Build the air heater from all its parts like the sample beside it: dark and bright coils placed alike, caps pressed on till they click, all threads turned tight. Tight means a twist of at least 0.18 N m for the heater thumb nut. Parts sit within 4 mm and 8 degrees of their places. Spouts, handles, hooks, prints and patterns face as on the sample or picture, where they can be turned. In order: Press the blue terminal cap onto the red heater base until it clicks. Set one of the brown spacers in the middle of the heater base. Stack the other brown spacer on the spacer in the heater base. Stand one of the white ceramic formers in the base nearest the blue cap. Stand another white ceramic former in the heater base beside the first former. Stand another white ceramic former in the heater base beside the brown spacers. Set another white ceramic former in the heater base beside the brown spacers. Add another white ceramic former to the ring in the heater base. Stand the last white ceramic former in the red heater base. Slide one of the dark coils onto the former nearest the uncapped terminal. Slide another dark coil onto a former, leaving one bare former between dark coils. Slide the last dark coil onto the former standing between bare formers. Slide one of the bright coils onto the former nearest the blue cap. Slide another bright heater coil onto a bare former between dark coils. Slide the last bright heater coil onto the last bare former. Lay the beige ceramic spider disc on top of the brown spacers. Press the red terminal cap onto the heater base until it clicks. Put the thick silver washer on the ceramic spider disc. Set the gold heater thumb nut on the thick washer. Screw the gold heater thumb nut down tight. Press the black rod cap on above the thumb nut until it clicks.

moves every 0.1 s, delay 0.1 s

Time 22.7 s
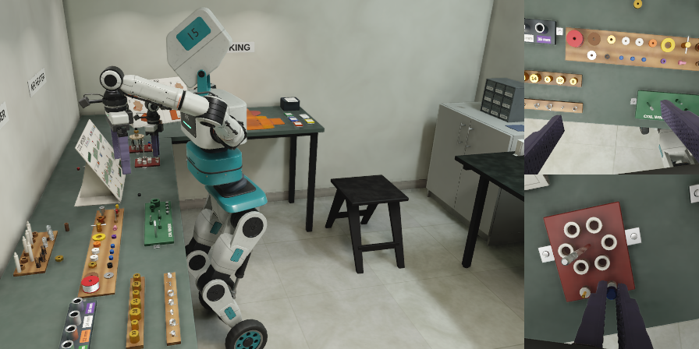C523 R365716816500600500513500599013e433639847 L394635582500600500457500590128e462595596

R500506500
R500506500
R500508500
R500510500
hold
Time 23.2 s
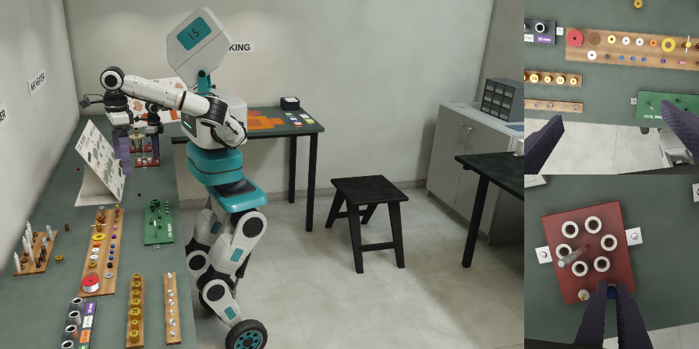C523 R365717815500600500513500599013e432638847 L394635581500600500457500590128e462595596

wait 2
R500507500
R500505500
R500503500
R500501500
hold
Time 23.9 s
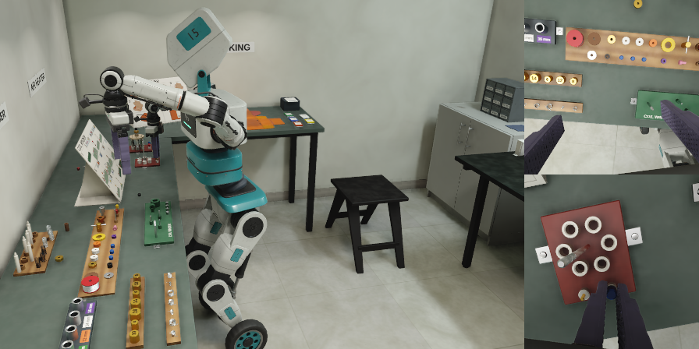C523 R365717815500600500513500599013e432638847 L394635582500600500457500590128e462595596

R500501500500500500510
R500501500500500500509
hold
hold
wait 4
R500493500
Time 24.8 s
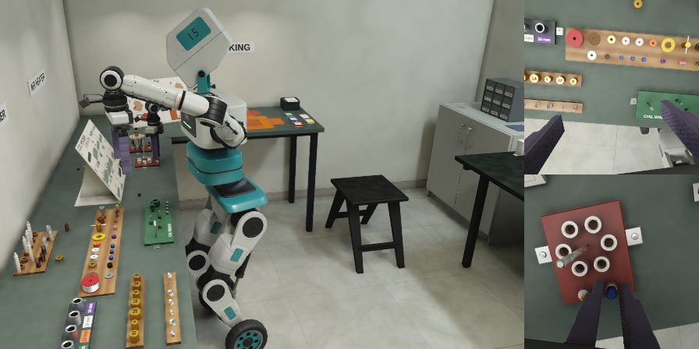C523 R365718816500600500513500599022e432638847 L394635582500600500457500590128e462595596

R500485500e502504499
R500473500
R499463500
R499457500e499500501
R496455501500500500507e492501501
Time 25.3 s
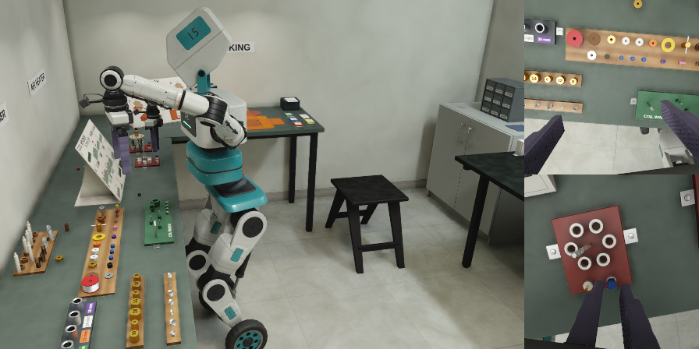C523 R365706816500600500513500599022e433638847 L394635582500600500457500590128e462595596

R482461503500502499500e477491503 Le500501500
R466471505500504499500e462484504
R455483506500504499500
R450491507500505499500
R448494508500505499500
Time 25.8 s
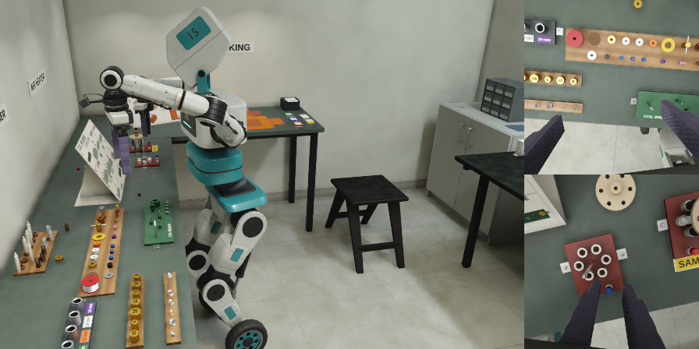C523 R352688818501600500517500598029e419634848 L394635582500600500457500590128e462595596

R447494508500505499500
R447495508500505500500
R447495508501505500500
R447494508501505500500
R447494508501505500500
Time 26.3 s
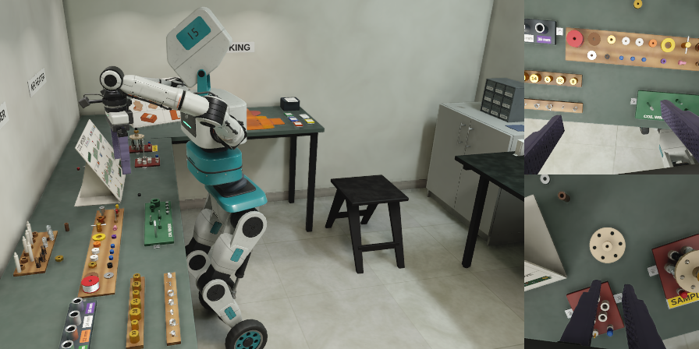C523 R320684822504600499528500596029e386634839 L394635582500600500457500590128e462595596

R448495508501505500500
R450497504500504500500
R456502489500503500500
R464508473501502500500e467494464
R476515463501500500500e478499475
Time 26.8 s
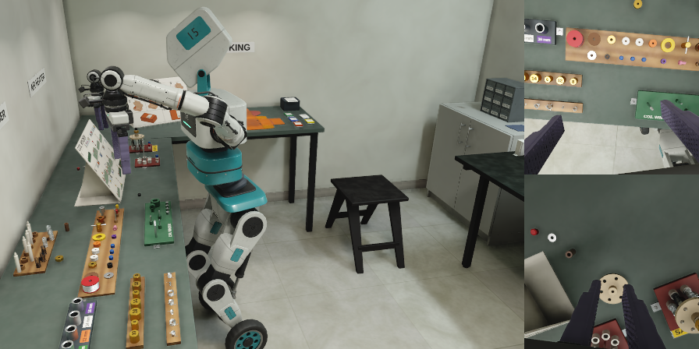C523 R296683822506600496535501594029e365633824 L394635582500600500457500590128e462595596

R487520459501499500500
R495528466500498499500
R497532476
R498534487
R499534494
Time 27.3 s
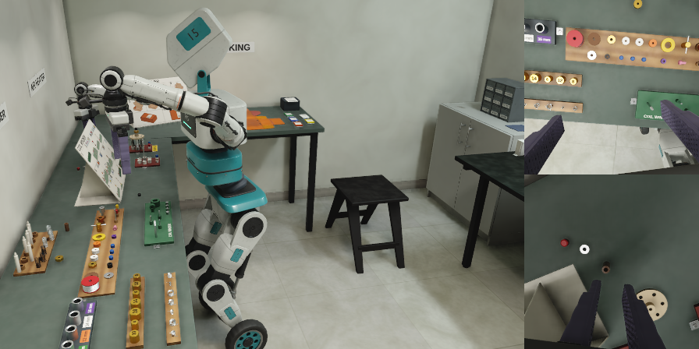C523 R289695803508600497533500594029e358636814 L394635582500600500457500590128e462595596

R500527498
R500517499
R500508500
R500503501
hold
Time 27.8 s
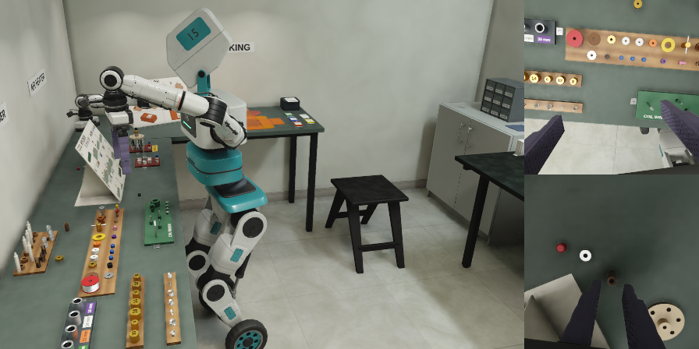C523 R289708802508600497533500594029e358641815 L394635582500600500457500590128e462595596

hold
R500500500
hold
R500501500
R500505500
R500509500
R500515499
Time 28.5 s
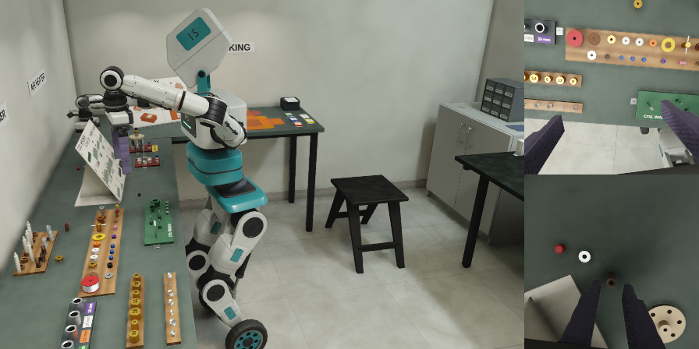C523 R289710802507600497533500594029e358641815 L394635582500600500457500590128e462595596

R500519499
R500517500
R500513500
R500508500
R500505500
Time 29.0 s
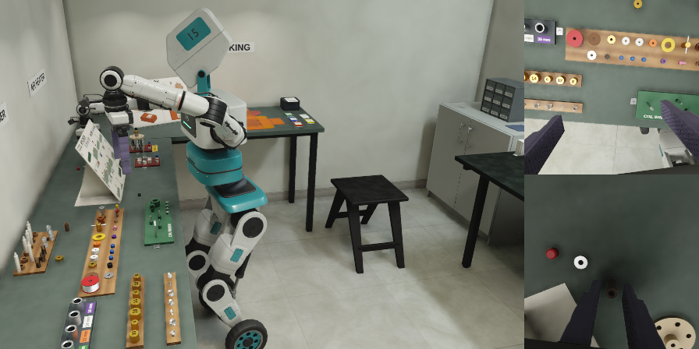C523 R289718802508600497533500594029e358644814 L394635582500600500457500590128e462595596

hold
hold
R500500500500500500484
hold
hold
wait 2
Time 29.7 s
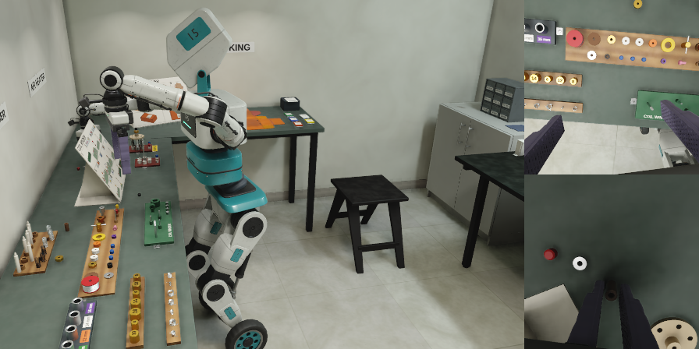C523 R289719802508600497533500594014e358645814 L394635582500600500457500590128e462595596

hold
R500493500
R500484500
R500472500
R500462500
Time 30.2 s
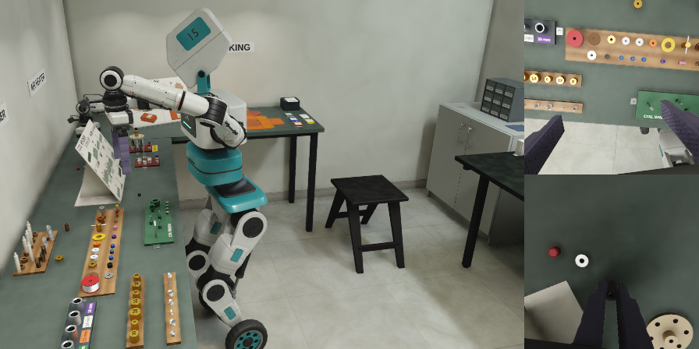C523 R289714802508600497533500594014e358643814 L394635582500600500457500590128e462595596

R501455500
R502453501
R510455505
R521461509
R534473514
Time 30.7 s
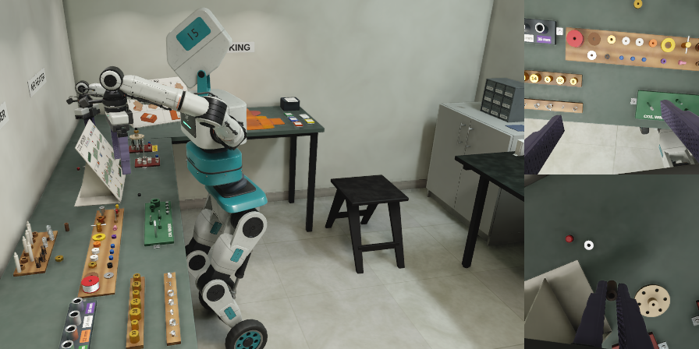C523 R292689803507600497533500594014e359636816 L394635581500600500457500590128e462595596

R543485518
R549493518
R552497514
R553498509
R553498503
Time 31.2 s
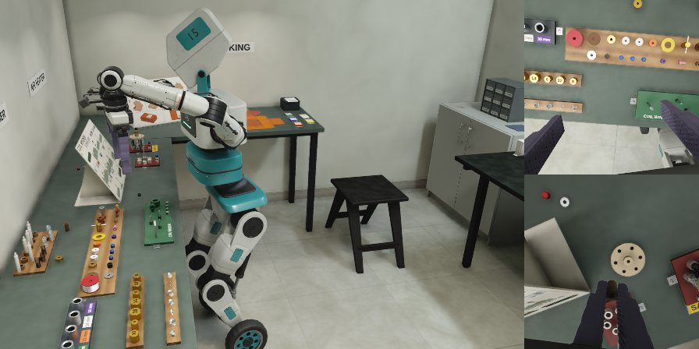C523 R317683812506600498533500594014e379634835 L394635582500600500457500590128e462595596

R554498496
R553498492e539500516
R549499490e536503512
R543500490e531501508
R528505493e521496504
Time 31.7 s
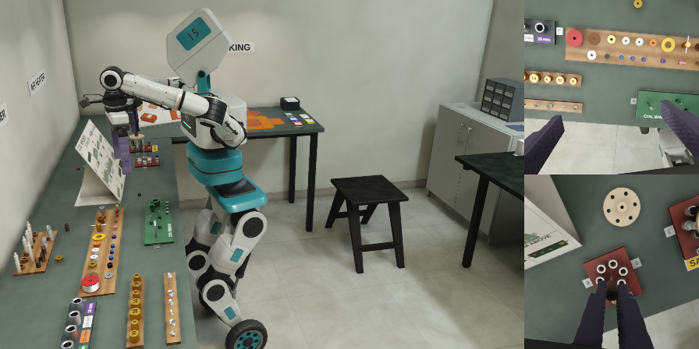C523 R345681809506600498533500594014e402634846 L394635582500600500457500590128e462595596

R512509496e511494502
R503507498
R501504499
hold
R500500500
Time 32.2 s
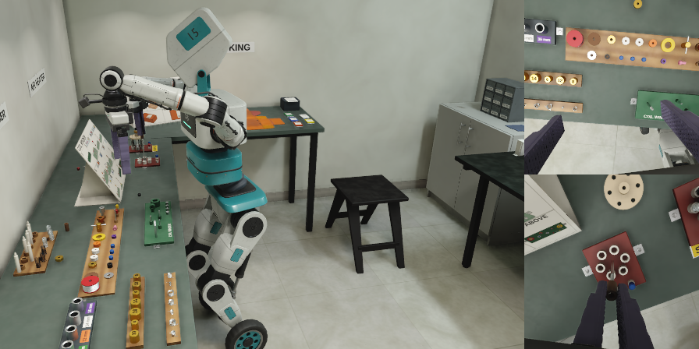C523 R351684807507600497533500594014e409632847 L394635582500600500457500590128e462595596

hold
hold
R500504500
R500509500
R500510501
R500509500
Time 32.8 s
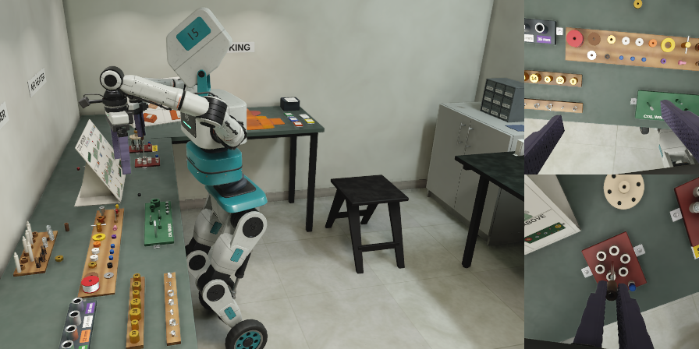C523 R351687807508600497533500594014e409632847 L394635582500600500457500590128e462595596

R500510500
R500513500
R501520500
R501525500
R500527500
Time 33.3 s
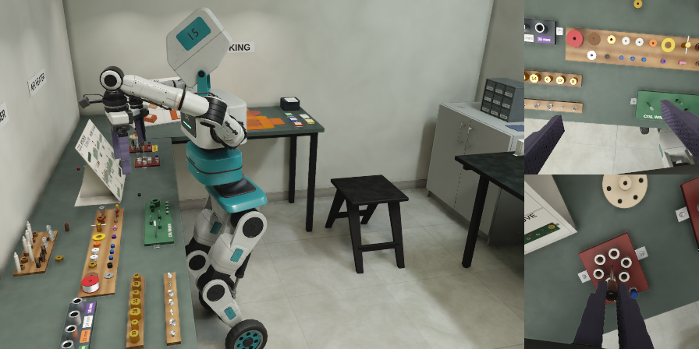C523 R351695807508600497533500594014e411632847 L394635582500600500457500590128e462595596

R500527500
R500527500
R500526500e498502500
R500525500e498502500
R499522500e495502499
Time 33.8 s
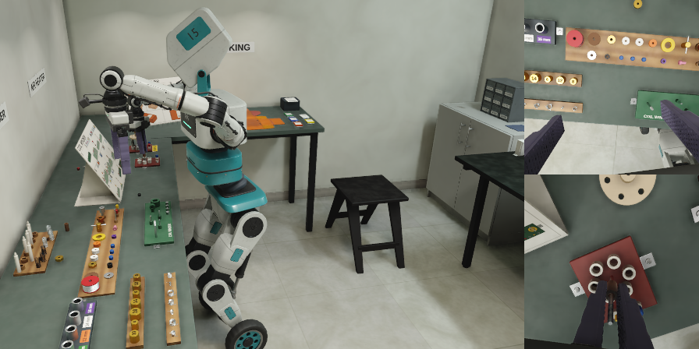C523 R351710807508600497533500594014e410631847 L394635582500600500457500590128e462595596

R500516500
R500509500
hold
hold
R500500500500500500505
hold
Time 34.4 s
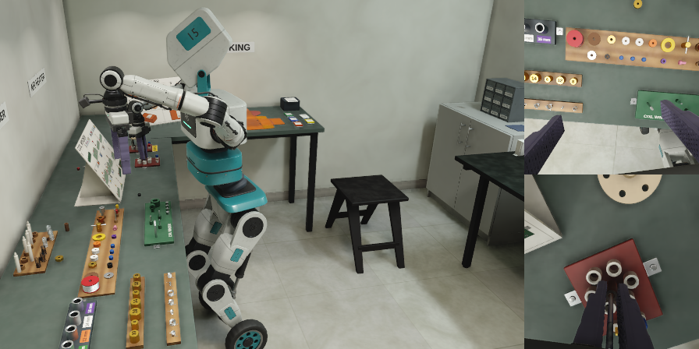C523 R351716808508600497533500594014e409631847 L394635582500600500457500590128e462595596

hold
hold
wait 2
R500494500
R500486500
R500474500
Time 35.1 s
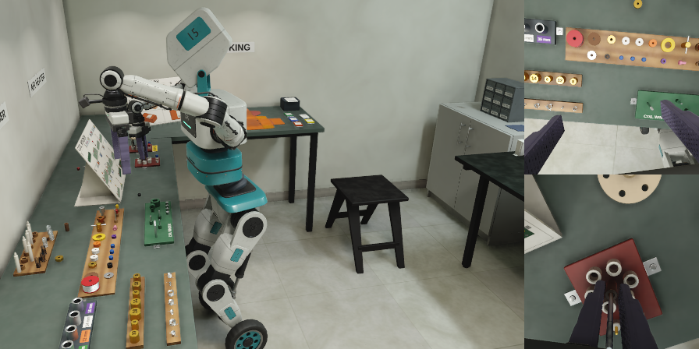C523 R351715808508600497533500594019e409631847 L394635582500600500457500590128e462595596

R500463500
R500456500
R500454500
R500456500e496506500
R500460499
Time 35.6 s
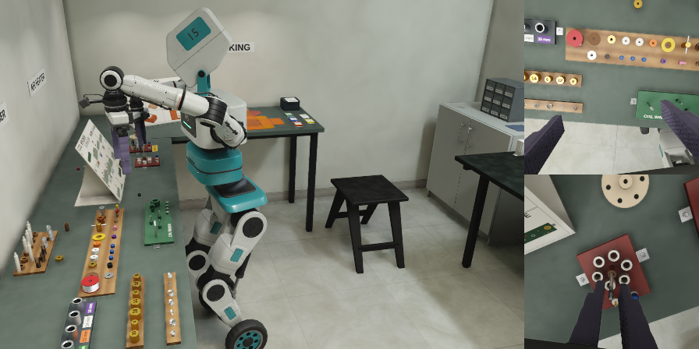C523 R351695808507600497533500594019e411631847 L394635582500600500457500590128e462595596

R499470499
R500482500
R500492500
R500498500
hold
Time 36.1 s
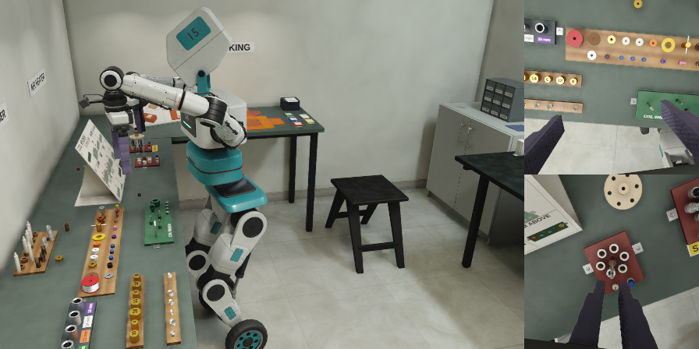C523 R351681808508600497533500594019e408632847 L394635582500600500457500590128e462595596

hold
B498500497
B493500486
B486500471
R501500502 L500499502 B479501457
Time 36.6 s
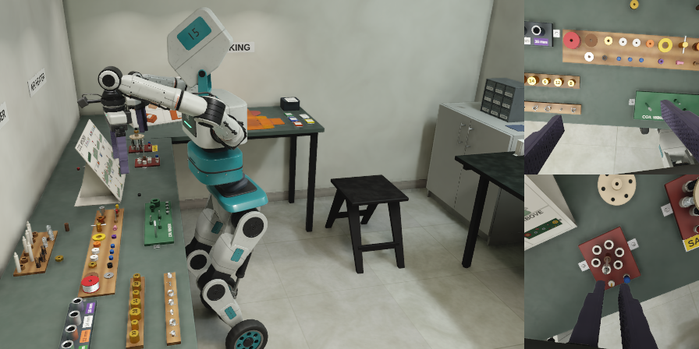C523 R355681811508600497536500593019e411632848 L391635584500600500460500592128e461595596

B473501446
R501500501 B469502437
L500499500 B466502432
R501500500 B466502430
L500500500 B467502432
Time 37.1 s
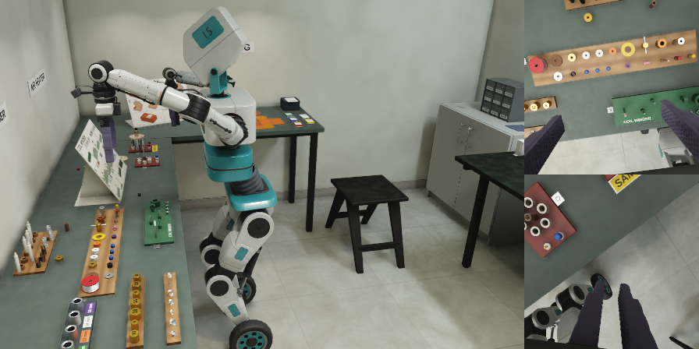C523 R394681838507600495556500583019e454632860 L377635609500600500482500598128e448595604

B469502438
B473502446
B479501457
B486500470
R498500499 L499501499 B493500485
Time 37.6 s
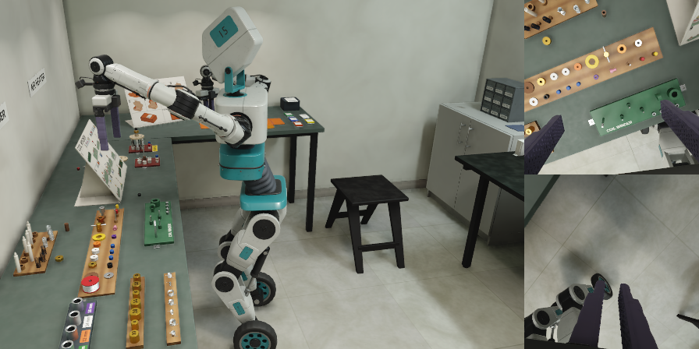C523 R435681854505600494572501569019e501632863 L370634633500600500503500600128e437595615

R498500499 L500501498 B501500492
B508500486
B513500472
L499500503 B518499457
R501500501 B523499445
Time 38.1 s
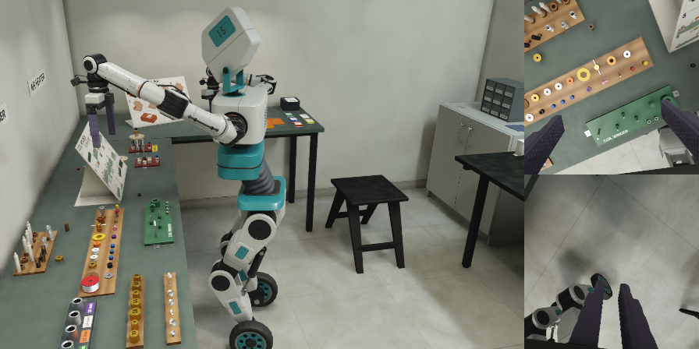C523 R441681858505600494577500563019e509632862 L360635643500600500510500599128e429595618

B528499437
L498501501 B530498432
B531498429
R501501501 B530498430
B528498434
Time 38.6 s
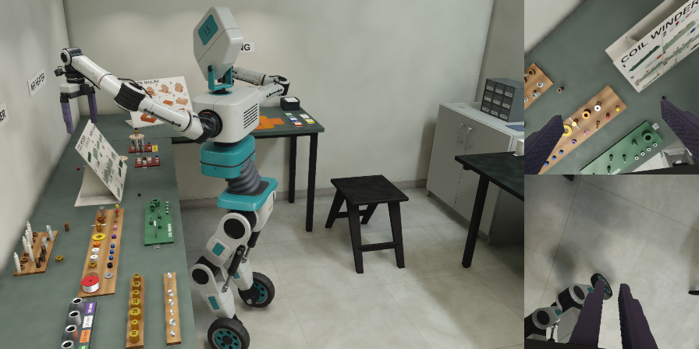C523 R460681870503600492591500542019e526632856 L327635682500600500535500594128e388595640

B525498441
R500500500 L501499499 B521499451
B516499463
B510500477
R500499500 L500500498
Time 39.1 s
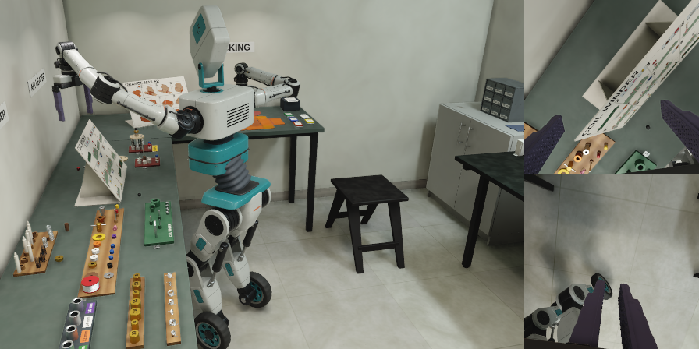C523 R476681875502600492597500523019e540632847 L309635718500600499553500585128e358595668

R499499499
L501500498
hold
hold
hold
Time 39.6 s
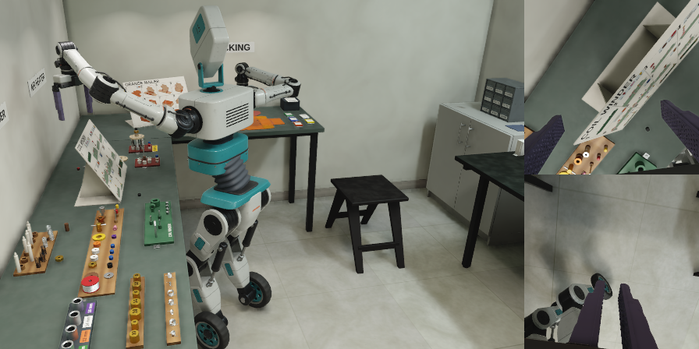C523 R476681875502600492597500523019e540632848 L309635717500600500553500585128e358595667

R500500500
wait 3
Le495507500
Le492512500
Le493512500
hold
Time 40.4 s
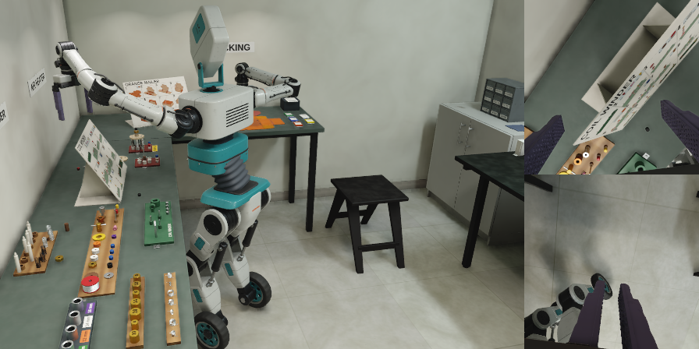C523 R476681875502600492597500523019e540632848 L309635717500600500553500585128e355599667

L500502498500499500460
L501507495500498500460
L501515489500497500460
L502526481500495500500
L504535475500492500460
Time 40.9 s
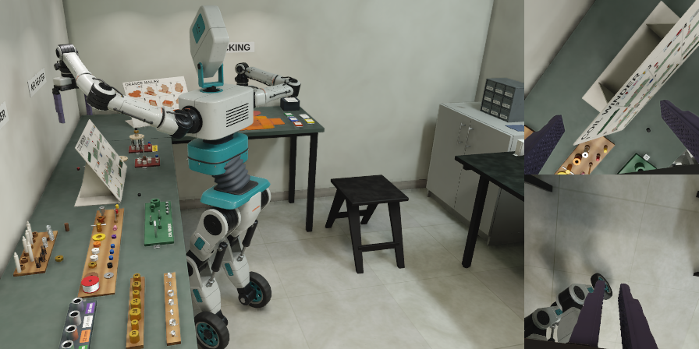C523 R476681875502600492597500523019e540632848 L309638714500600500551500586117e355601664

L505539471500491500460
L509539469500491500460
L515537468500490499473
L522533467500489499500
L530529466500489499500
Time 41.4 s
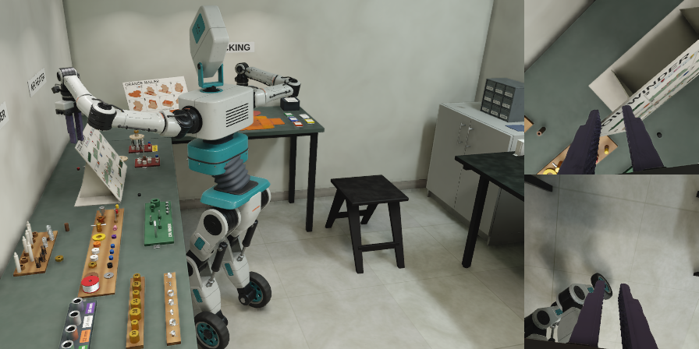C523 R476681875502600492597500523019e540632848 L314658699499600500535500594029e361616645

L541538463498489496500
L498502498500500500500
L490503505499503497500
hold
hold
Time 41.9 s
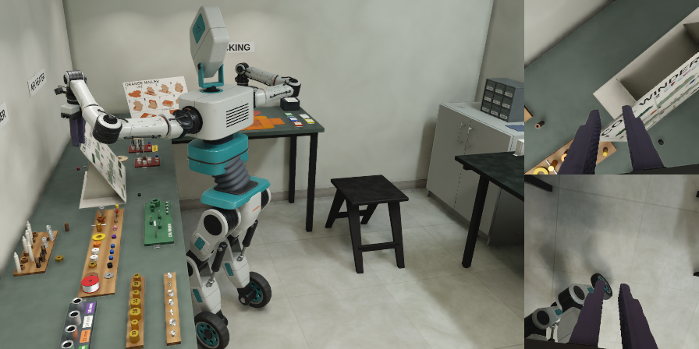C523 R476681875502600492597500523019e540632848 L317658692491599504526498597029e367623637

hold
L499499500
L499494500500501500500
L499487500500500500500
L495482496500498499500
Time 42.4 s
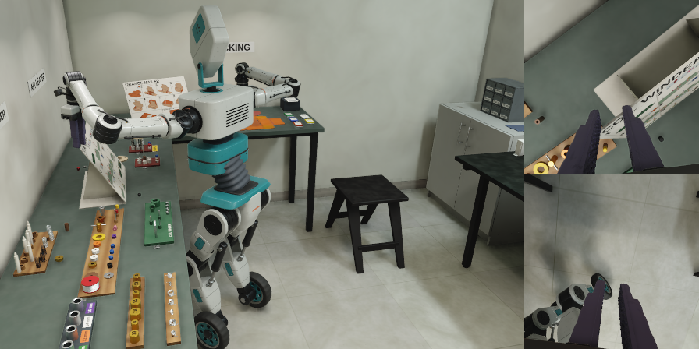C523 R476681875502600492597500523019e540632848 L318658691492600504526498597029e367623637

L488483490499496498500
L477492480498493497500e495488508
L469504470498489496500
L472517464498486496500
L481528461498485496500
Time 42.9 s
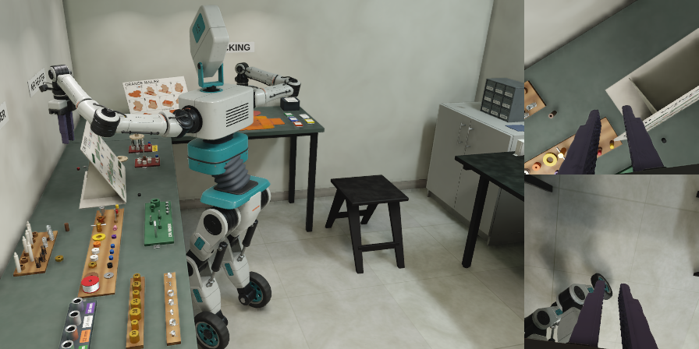C523 R476681875502600492597500523019e540632848 L309652683497600501514499599029e364618641

L492536462499486499500
L501541464500486500500
L505542465500486501500
L506542466499486501500
L508541467499488500500
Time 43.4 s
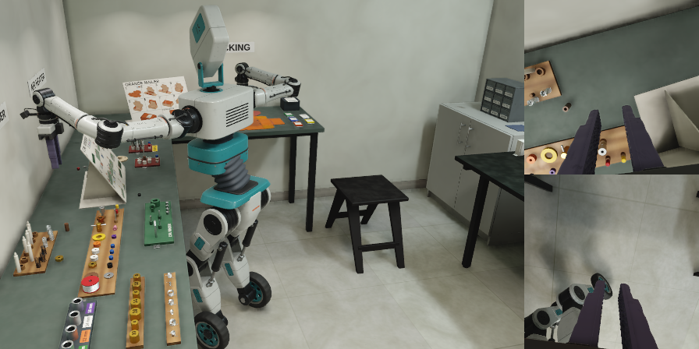C523 R476681875502600492597500523019e540632848 L305672662501600500487500599029e369628633

L510540468500490500500
L511536472500493500500
L511531476500495500500
L512528478e519517491
L514528478500499500500e521518491
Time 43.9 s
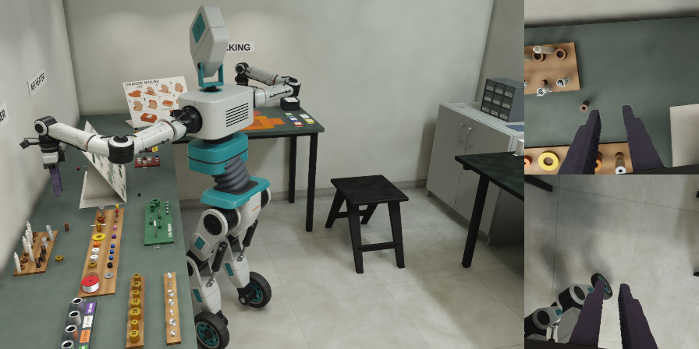C523 R476681875502600492597500523019e540632848 L310693646501600500470500595029e381639625

L514527478500499500500e521515492
L514526479e518514494
L511519485
L507512491
L504506495
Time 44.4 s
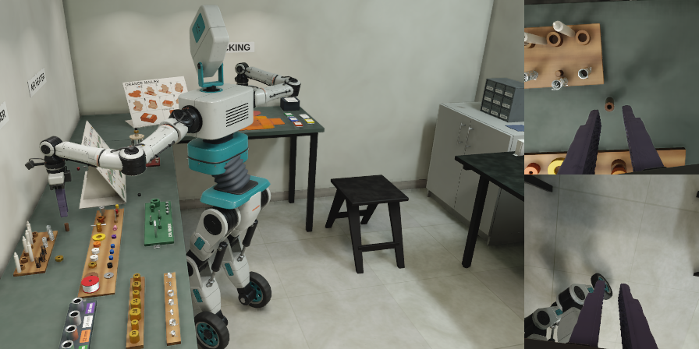C523 R476681875502600492597500523019e540632848 L317707635501600500468500595029e391647622

L502503498
hold
hold
hold
L499504501
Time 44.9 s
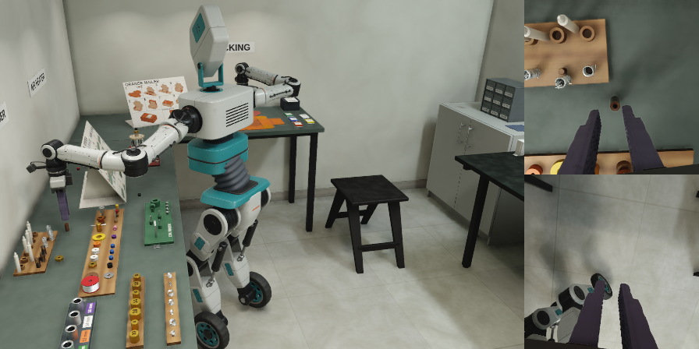C523 R476681875502600492597500523019e540632848 L319708633501600500468500595029e392648621

L498509502
L497515502
L497518502500500501500
L499516501
L500511501
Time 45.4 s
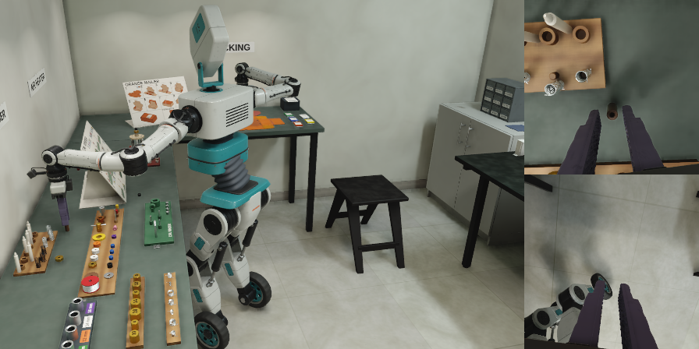C523 R476681875502600492597500523019e540632848 L317715634500600500468500595029e391647621

L500507500
L500504500
L500502500
hold
hold
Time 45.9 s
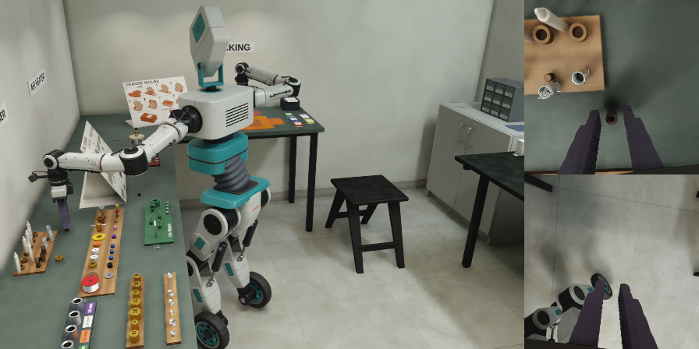C523 R476681875502600492597500523019e540632848 L317718635500600500468500595029e391647621

L500500500500500500483
hold
hold
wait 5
L500493500
L500484500e501502500
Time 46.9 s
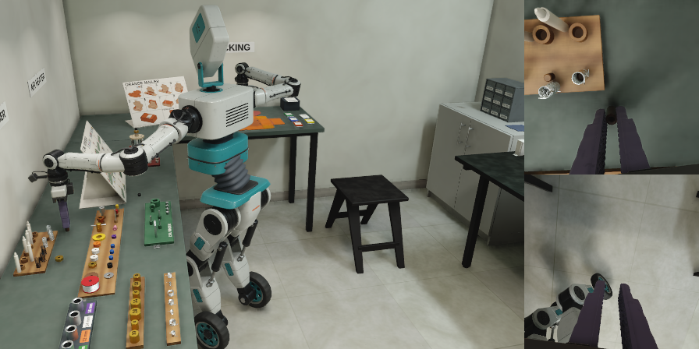C523 R476681875502600492597500523019e540632848 L317718635500600500468500595014e391647621

L500472500e498502501
L500461500e497499501
L500454501e496496501
L502452503
L509455509
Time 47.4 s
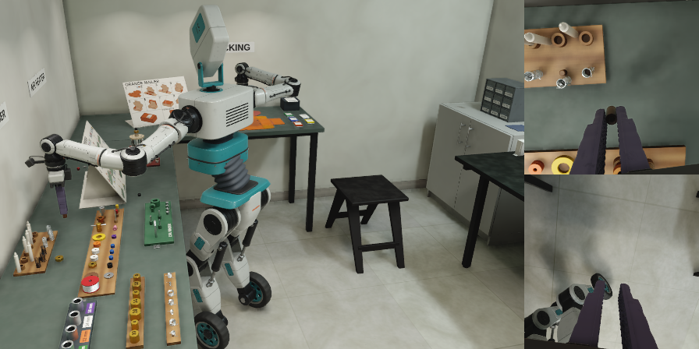C523 R476681875502600492597500523019e540632848 L317701635500600500468500595014e391647622

L518462517e504490497
L528475526e512490494
L536488533e519491492
L539496536e522493492
L540500538e519495494
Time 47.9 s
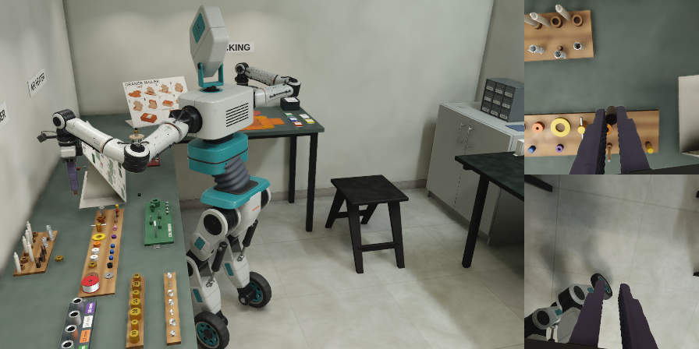C523 R476681875502600492597500523019e540632848 L329683646499600499468500595014e395642619

L538501540
L536501542
L531500546
L526500549
L520500552
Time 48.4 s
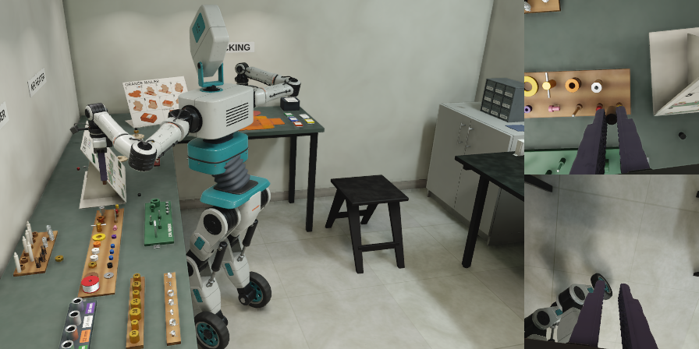C523 R476681875502600492597500523019e540632848 L349683668499600499468501595014e399640618

L515500554
L509500555
L504500556
L500500556
L498500556
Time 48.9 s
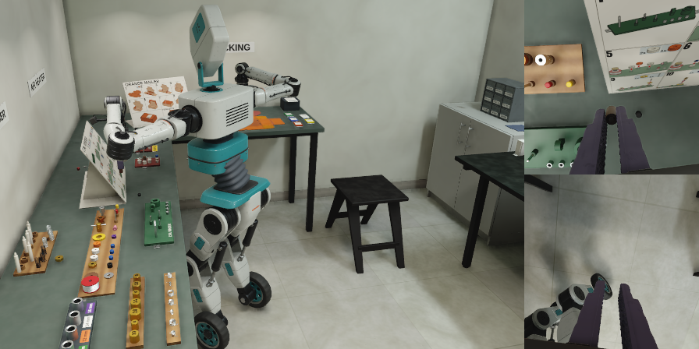C523 R476681875502600492597500523019e540632848 L356683697500600499468501595014e377633628

L497500556e455485546
L497500556
L497499555
L497499555
L497500555
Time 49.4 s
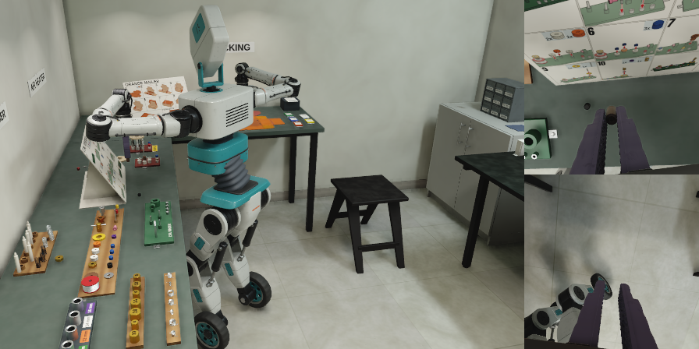C523 R476681875502600492597500523019e540632848 L355682730500600499468501595014e349625660

L498500555e482490553
L497499554
L496499554
L496500555
L496499555
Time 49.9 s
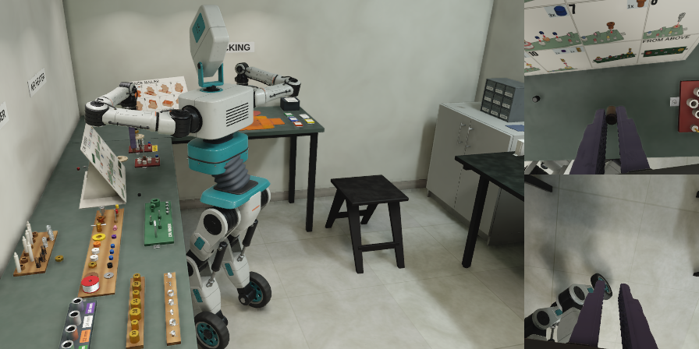C523 R476681875502600492597500523019e540632848 L354682758501600499468501595014e343622684

L497499554
L497500554
L496500555
L495499554
L495499550
